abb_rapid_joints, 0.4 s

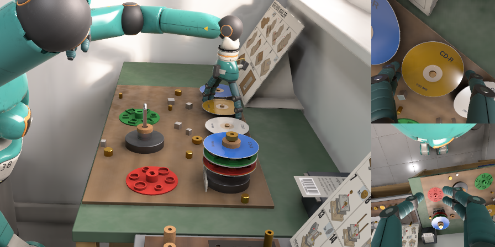R joints 145 47 -54 109 -50 108 -163, 303 -21 307, 0 0 -100, 0 100 0, 37, tips 0 -28 145, 12 27 147, -12 27 147. L joints 101 74 -65 68 -88 92 -33, 613 397 31, -1 0 -100, 62 -78 -1, 126, tips 0 75 145, 12 -74 146, -12 -74 147. Torso joints 353. Base. Camera 571 -882 567, -5 90 -43, 100 7 5
T_ROB_R: MoveAbsJ [144.7,47.0,-54.0,109.1,-50.1,108.3,-162.9], vmax, fine, tool0;
T_ROB_R: g_MoveTo 37.1;
T_ROB_R: Set_thumb [0.0,-27.6,145.5];
T_ROB_R: Set_index [11.5,26.5,146.7];
T_ROB_R: Set_middle [-11.5,26.5,146.7];
T_ROB_L: MoveAbsJ [100.7,73.6,-65.1,68.5,-88.4,91.5,-33.2], vmax, fine, tool0;
T_ROB_L: g_MoveTo 126.1;
T_ROB_L: Set_thumb [0.0,74.7,145.2];
T_ROB_L: Set_index [11.5,-73.5,146.4];
T_ROB_L: Set_middle [-11.5,-73.9,146.5];
Set_torso [352.5];
Set_base [0.0,0.0,0.0];

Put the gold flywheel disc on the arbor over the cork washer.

T_ROB_R: g_MoveTo 37.0;
T_ROB_R: Set_thumb [0.0,-28.0,146.0];
T_ROB_R: Set_index [11.5,26.4,147.0];
T_ROB_R: Set_middle [-11.5,26.4,147.0];
T_ROB_L: MoveAbsJ [100.7,73.5,-65.1,68.5,-88.4,91.6,-33.2], vmax, fine, tool0;
T_ROB_L: g_MoveTo 107.4;
T_ROB_L: Set_thumb [0.0,64.5,145.9];
T_ROB_L: Set_index [11.5,-63.7,146.6];
T_ROB_L: Set_middle [-11.5,-64.5,146.8];
Set_base [-0.1,0.1,0.0];
